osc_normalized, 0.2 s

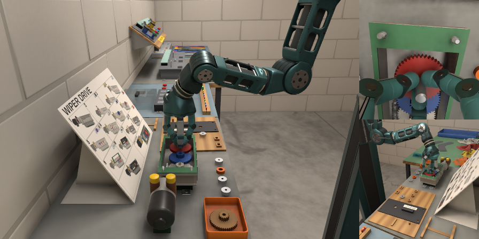R 415 196 943, 0 0 -100, -100 8 0, 6, tips 0 -9 152, 10 6 153, -12 7 152. Base. Camera 124 873 1329, 36 -85 -39, -92 -39 -2

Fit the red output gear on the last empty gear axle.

[0.000, 0.000, 0.000, 0.000, 0.000, 0.000, 1.00, 0.000, -0.027, 0.014, 0.039, 0.019, 0.026, -0.039, 0.019, 0.021, 0.000, 0.000, 0.000]
